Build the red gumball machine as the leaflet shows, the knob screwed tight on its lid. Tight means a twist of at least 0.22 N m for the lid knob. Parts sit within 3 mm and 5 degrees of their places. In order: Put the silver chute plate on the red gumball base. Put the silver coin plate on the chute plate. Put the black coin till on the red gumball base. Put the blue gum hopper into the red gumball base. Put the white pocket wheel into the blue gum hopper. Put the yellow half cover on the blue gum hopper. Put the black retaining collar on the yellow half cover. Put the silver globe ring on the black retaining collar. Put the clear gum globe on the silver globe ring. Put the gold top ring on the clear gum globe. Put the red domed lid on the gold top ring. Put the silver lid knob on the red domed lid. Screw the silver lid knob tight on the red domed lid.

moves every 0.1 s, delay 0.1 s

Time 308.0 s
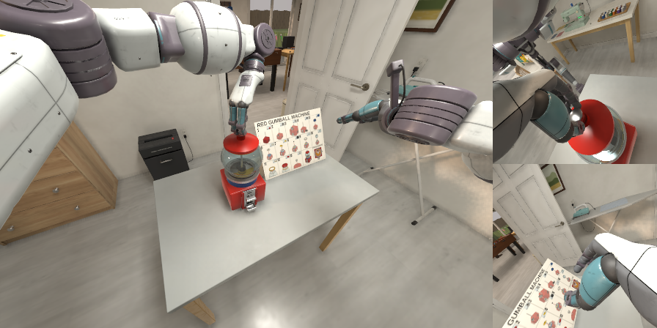C542 R584560378465558574591500542027t521525653i522592655m509554593e666543255 L496571381500600500526500596023t524464653i534419654m508423653e429508331 E500541

Lt498494498i500504499m500502499
Lt501500500i500499500m501500500
Lt500501500m500499500
Li500499500
Lt499500500i500499500m500499500
Lt500502500i500496500m500497500
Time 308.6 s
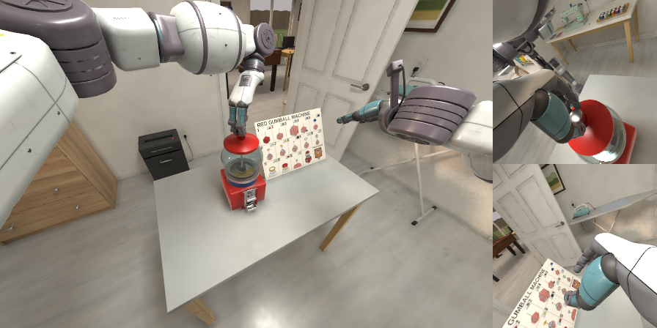C541 R584560378465558574591500542027t521525653i522592655m509554593e666543255 L496571381500600500527500596028t524467653i534417655m508421654e429508331 E500541

Lt499506500i500494500m501491500
Lt498507500m501489500
Lt498504500i500498500m501492501
Lt498501500m500498501
Lt499499500
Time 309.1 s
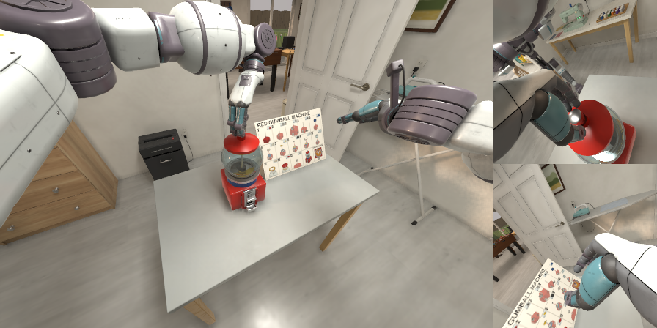C542 R584560378465558574591500542027t521525653i522592655m509554593e666543255 L496571381500600500527500596041t522473653i534411655m509411655e429508331 E500541

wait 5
L499500500
hold
hold
L500498500
L500489500t499504500i499496500m500496500e504489498
L500478500t499505500i499495500m500495500e505477493
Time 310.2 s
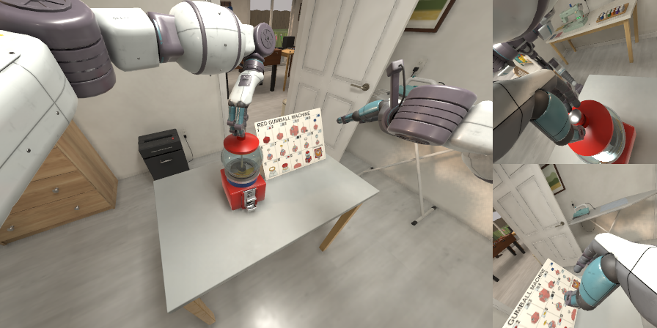C542 R584560378465558574591500542027t521525653i522592655m509554593e666543255 L495570381500600500527500596041t522473653i534411655m509411655e429507330 E500541

L501471500e509470491
L498469498t500502500i500498500e508467489
L488470492e494468486
L477472485e478472484
L467481479e463480483
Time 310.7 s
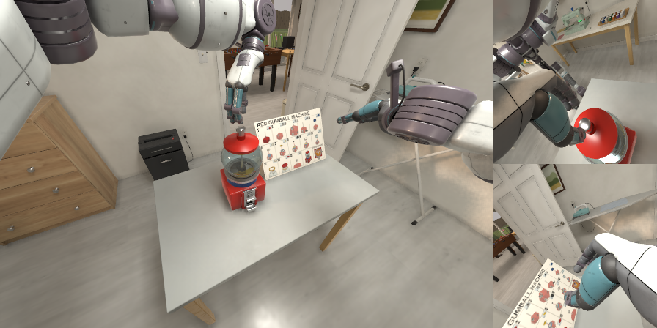C542 R584560378465558574591500542027t521525653i522592655m509554593e666543255 L490553378500600500527500596050t521477653i533407655m509407655e427490324 E500541

L461489475e456485482
L459495474e454489481
L460496474e454493480
L461495474e457493479
L463494475e460495479
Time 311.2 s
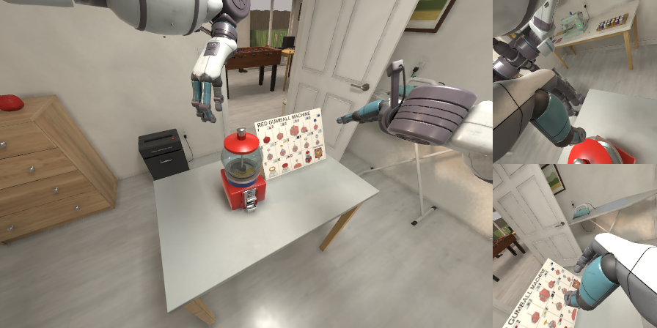C542 R584560378465558574591500542027t521525653i522592655m509554593e666543255 L472550366500600501528499596050t521477653i533407655m509406655e403484313 E500541

L470493480e469496482
L478495486e479498487
L489497493
hold
L501500501
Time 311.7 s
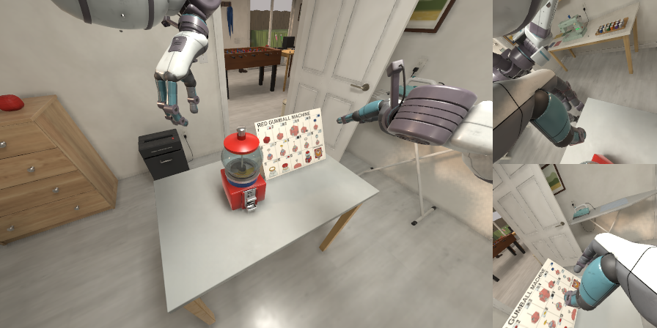C541 R584560378465558574591500542027t521525653i522592655m509554593e666543255 L460547358500600500528500596050t521477653i533407655m509406655e393483307 E500541

hold
hold
hold
hold
hold
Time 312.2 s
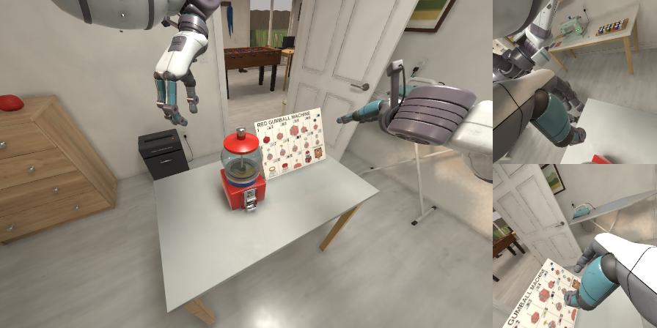C541 R584560378465558574591500542027t521525653i522592655m509554593e666543255 L460547358500600500527500596050t521477653i533407655m509406655e394483307 E500541

hold
hold
hold
hold
hold
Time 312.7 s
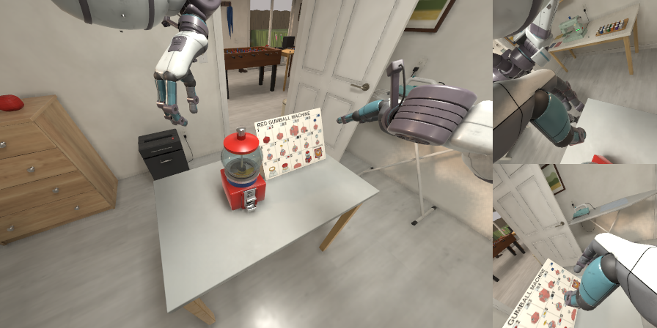C541 R584560378465558574591500542027t521525653i522592655m509554593e666543255 L460547358500600500528500596050t521477653i533407655m509406655e394483307 E500541

hold
hold
hold
hold
hold
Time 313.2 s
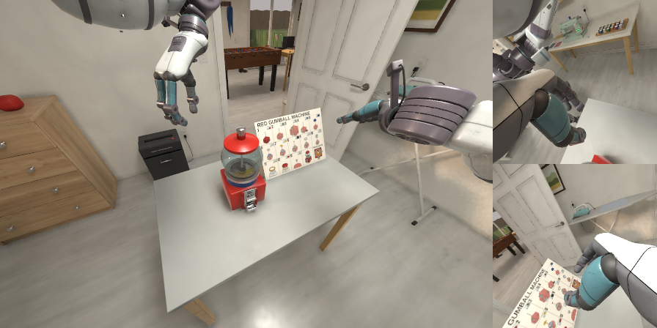C542 R584560378465558574591500542027t521525653i522592655m509554593e666543255 L460547358500600500528500596050t521477653i533407655m509406655e393483307 E500541

done
